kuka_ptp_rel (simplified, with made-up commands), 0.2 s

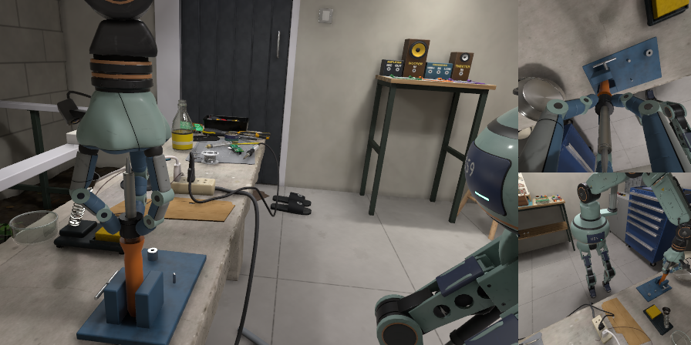R joints -26 53 75 -6 43 166, 515 268 144, 0 0 -100, -72 -69 0, 22, tips 0 -19 146, 16 10 146, -17 9 146. Torso joints 236. Base. Camera 307 618 336, 16 -94 -31, -98 -19 6

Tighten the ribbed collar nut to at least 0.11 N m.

PTP_REL {A1 -0.03, A2 0.00, A3 0.01, A4 -0.06, A5 0.04, A6 -10.36}
GRIP(27.4)
SET_thumb({thumb_x 0.0, thumb_y -7.2, thumb_z 1.8})
SET_index({index_x 7.8, index_y 4.5, index_z 2.3})
SET_middle({middle_x -7.1, middle_y 4.5, middle_z 2.4})
